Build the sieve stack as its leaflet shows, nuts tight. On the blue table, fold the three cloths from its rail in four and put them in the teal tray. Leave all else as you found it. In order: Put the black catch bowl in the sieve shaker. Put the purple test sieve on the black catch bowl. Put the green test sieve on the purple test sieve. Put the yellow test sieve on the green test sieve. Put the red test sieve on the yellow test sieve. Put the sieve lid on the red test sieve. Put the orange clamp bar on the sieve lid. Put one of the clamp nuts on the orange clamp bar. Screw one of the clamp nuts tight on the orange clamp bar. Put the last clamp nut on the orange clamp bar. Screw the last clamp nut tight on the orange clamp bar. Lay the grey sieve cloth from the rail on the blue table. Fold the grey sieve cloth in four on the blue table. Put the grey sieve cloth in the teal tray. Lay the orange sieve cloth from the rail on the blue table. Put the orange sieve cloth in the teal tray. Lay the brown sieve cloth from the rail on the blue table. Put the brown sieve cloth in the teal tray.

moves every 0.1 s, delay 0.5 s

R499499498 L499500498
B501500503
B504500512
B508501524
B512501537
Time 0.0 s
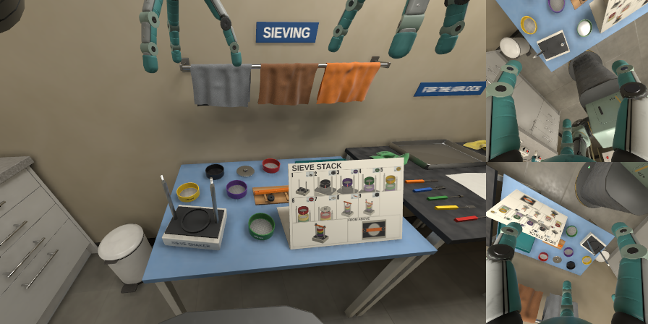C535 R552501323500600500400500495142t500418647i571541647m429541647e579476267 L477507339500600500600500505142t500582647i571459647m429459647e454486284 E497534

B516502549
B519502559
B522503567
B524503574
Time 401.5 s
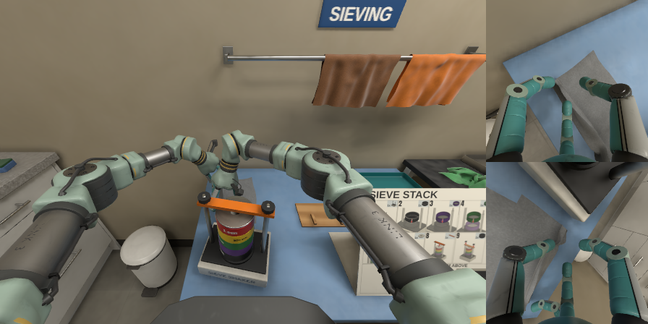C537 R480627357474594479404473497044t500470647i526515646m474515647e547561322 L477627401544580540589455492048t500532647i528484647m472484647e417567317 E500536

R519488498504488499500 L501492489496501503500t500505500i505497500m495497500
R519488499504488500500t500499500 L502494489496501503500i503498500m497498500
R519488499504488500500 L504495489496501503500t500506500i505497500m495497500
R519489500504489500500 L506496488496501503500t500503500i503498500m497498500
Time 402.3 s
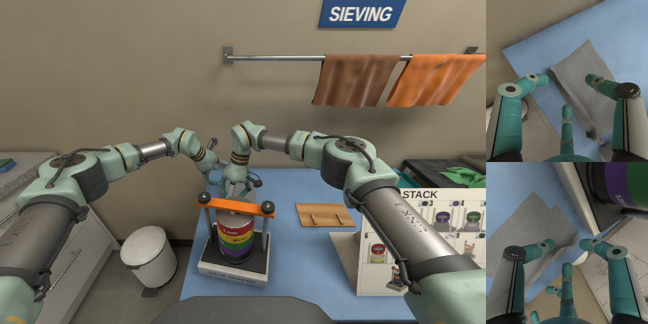C537 R492620358481596482408476469045t500470647i527515646m474515647e558553322 L476623394539586532592461495068t500542647i536479647m464479647e415560317 E500536

R519492501504488499500 L509500489496500503500t500506500i505497500m495497500
R520493501504489499500 L509500489496501503500t500504500
R520492502504489500500 L509500489496501503500t500506500i505497500m495497500
R520493502504489500500 L509499488496501503500
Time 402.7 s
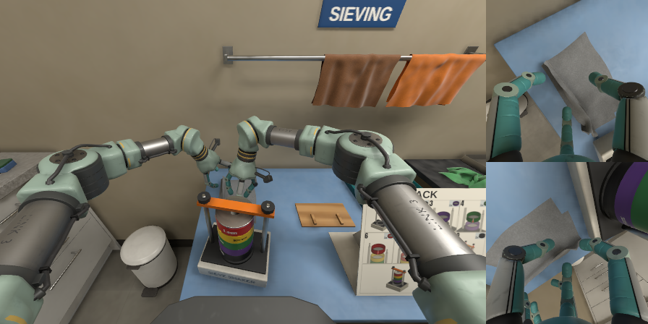C537 R499616359483597485413478456045t500469647i527515646m474515647e563550322 L478622391536589527593464496079t500547647i541476647m459476647e417558317 E500536

R520494503505488500500 L509499488496501503500t500505500i505497500m495497500
R520495502505488500500t500499500i501501500m499501500 L509499488496501503500
R521495503505488500500 L509500489496500503500t500505500i505497500m495497500
R520495503504489499500 L509500489496500503500t500503500i503499500m497498500
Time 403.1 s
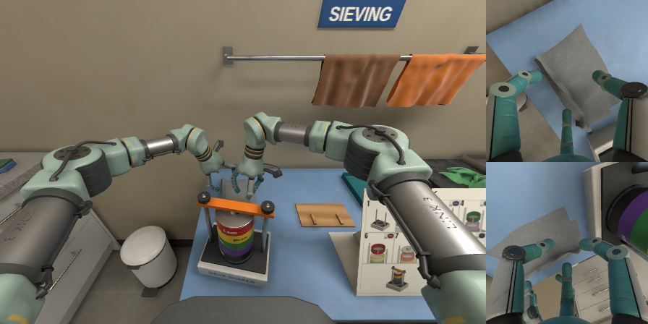C537 R505614360486598487420481443045t500469647i527515646m474515647e568547321 L481623387533592523594467497090t500554647i546473647m454473647e419557318 E500536

R520495504504489499500 L509500489496500503500t500505500i505497500m495497500
R520495503504489499500 L509499489496501503500t500503500i503499500m497499500
R521495503504488500500 L508499488496501503500t500506500i505497500m495497500
R520494503504488500500 L508499489496501503500t500503500i503499500m497499500
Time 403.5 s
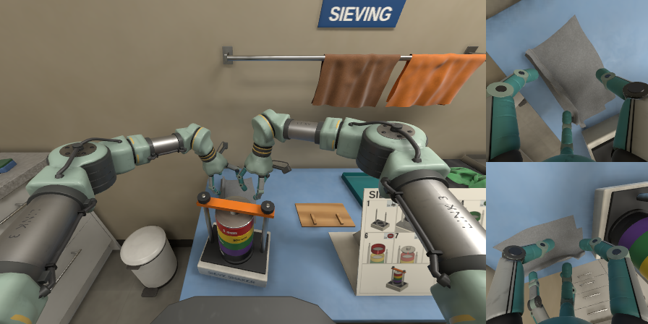C537 R512612361487599491429484431046t500469647i527516646m473516647e574545320 L484623384530594518595470497102t500559647i551470647m449470647e422555319 E500536

R520494504504488500500 L508500489496501503500t500506500i505497500m495497500
R520495503505489500500 L508501490496501503500t500503500i503498500m497498500
R521495503505489500500 L508503490496500503500t500506499i505497499m495497499
R520495503504489499500 L508504491496500503500t500503499i503498499m497498499
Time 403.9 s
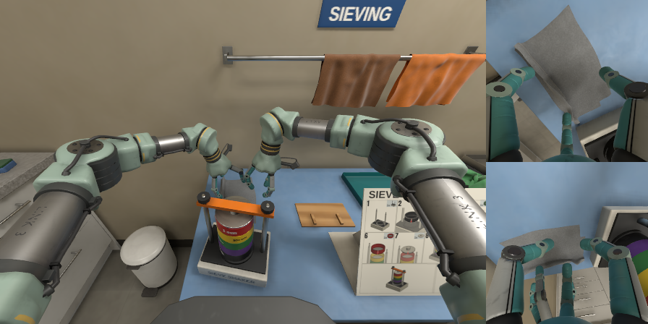C537 R519611363489599494439488421048t500468647i527516646m473516647e578543318 L486624380527595513596473498112t500564647i555468647m445468647e425554320 E500536

R520495503504488499500 L509506491t500506500i505497500m495497500
R519495503504488499500 L509509492498501502500t500502500i502499500m498499500
R520495503505489500500 L510514493t500505500i505497500m495497500
R519495503504489500500 L511518494t500502500i502499500m498499500
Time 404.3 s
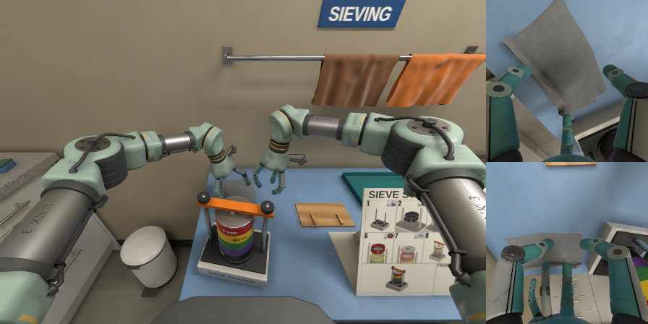C537 R526610365489599498451493413048t500468647i527516646m473516647e584542316 L489624377523597508597477499123t500570647i560465647m440465647e429553321 E500536

R519495503504490500500 L510520496t500505500i505497500m495497500
R516496503503490500500t500499500i501500500m499500500 L508519497t500502500i502499500m498499500
R512496502503493500500 L506515498t500503500i503498500m497498500
R509497501502495499500 L504510499t500502500
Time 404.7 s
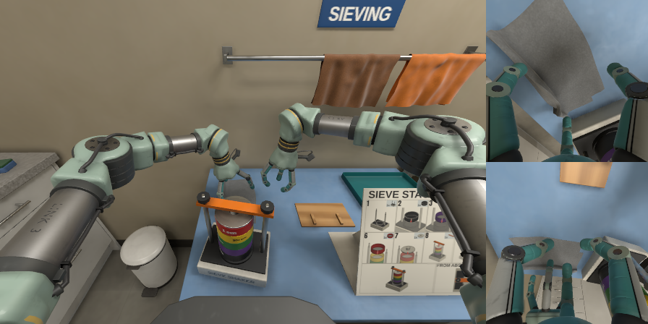C537 R533608366490600501464498407048t500468647i527516646m473516647e588540314 L492627374521598505598479499134t500575647i565463647m435463647e432554321 E500536

R505497499502497499500 L502505498
R502498499
L500499498
hold
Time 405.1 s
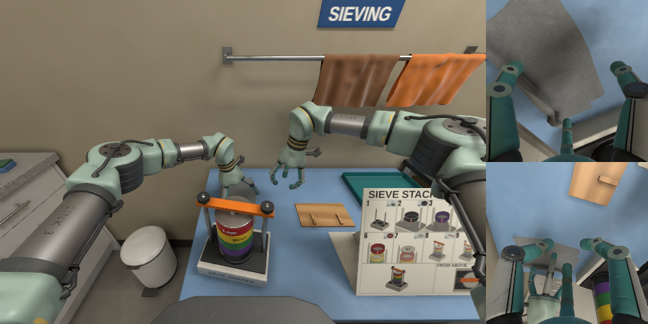C537 R539607368490599504475502403048t500468647i528516646m472516647e593540312 L496634373520598504598480499142t500580646i570460647m430460646e435559322 E500536

hold
hold
hold
hold
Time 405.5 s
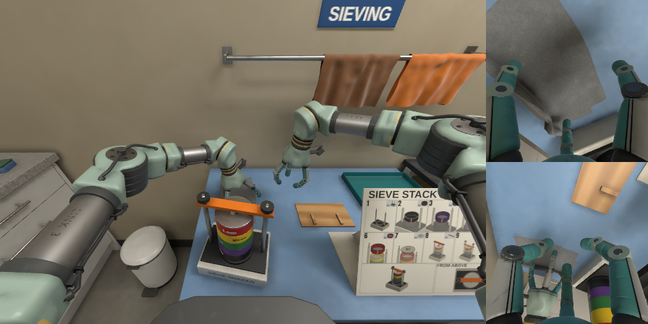C537 R541607368490599506479504402049t500467647i528516646m472516647e594540312 L496636373520598504598480499142t500582646i571459647m429459646e436560322 E500536

R498499499 L498499499
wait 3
R499498498
hold
L499499498
L499500498
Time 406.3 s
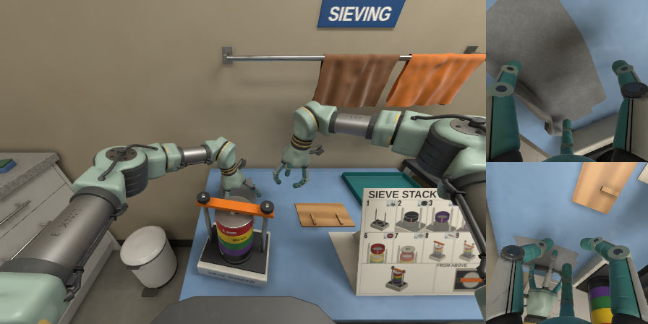C537 R541607368490599506479504402049t500467647i528516646m472516647e593540312 L496636373520598504598480499142t500582646i571459647m429459646e436560322 E500536

L499502498
L499504499
L499505499
L500504498
L500503498
hold
L499501498
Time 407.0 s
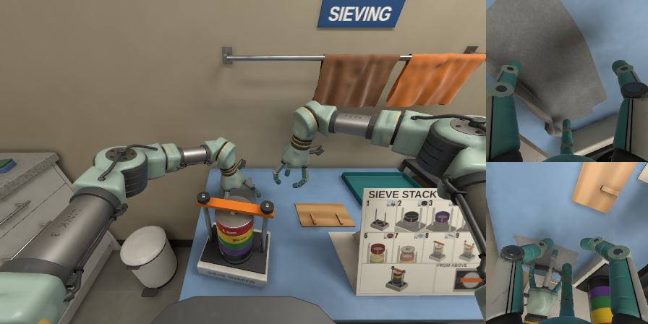C537 R541607368490599506479504402049t500467647i528516646m472516647e593540312 L496637373520598504598480499142t500582646i571459647m429459646e436561322 E500536

L499501498
L499502498
L499502499
L500501499
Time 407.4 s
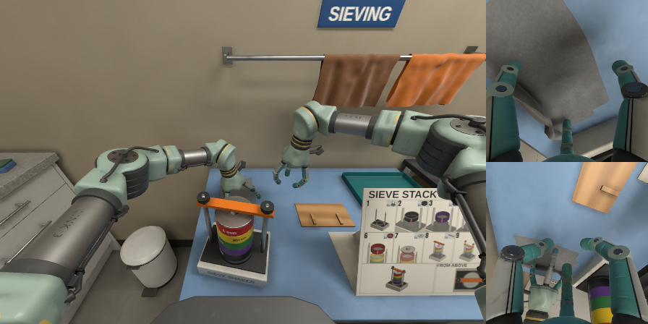C537 R541607368490599506479504402049t500467647i528516646m472516647e593540312 L496639373520598504598480499142t500582646i571459647m429459646e436562322 E500536

L500501499
L500501498
L499502498
hold
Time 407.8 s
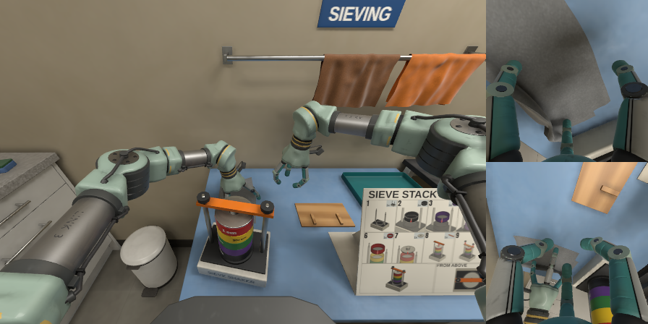C537 R541607368490599506479504402049t500467647i528516646m472516647e593540312 L496640373520598504598480499142t500582646i571459647m429459646e436563322 E500536

L499499498
Lm501501500
L499498499
hold
